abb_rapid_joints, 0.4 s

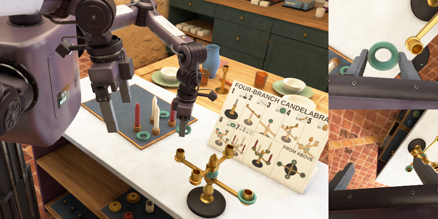R joints 168 40 -110 138 -67 52 -170, 298 -115 494, 20 0 -98, 0 100 0, 110. L joints 95 62 -108 110 -77 -2 -46, 429 285 195, 0 0 -100, -7 -100 0, 56. Torso joints 838. Base. Camera 446 -691 866, -8 85 -52, 99 13 6
T_ROB_R: MoveAbsJ [168.4,39.6,-109.5,138.0,-66.9,52.0,-169.7], vmax, fine, tool0;
T_ROB_R: g_MoveTo 110.0;
T_ROB_L: MoveAbsJ [95.3,61.6,-108.1,110.2,-76.6,-2.5,-46.1], vmax, fine, tool0;
T_ROB_L: g_MoveTo 55.8;
Set_torso [838.4];
Set_base [0.0,0.0,0.0];

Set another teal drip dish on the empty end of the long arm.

T_ROB_R: MoveAbsJ [168.3,39.6,-109.4,138.1,-66.8,52.0,-169.4], vmax, fine, tool0;
T_ROB_L: MoveAbsJ [97.0,50.3,-112.7,111.1,-72.1,-2.1,-34.5], vmax, fine, tool0;
T_ROB_L: g_MoveTo 46.2;
Set_torso [839.2];
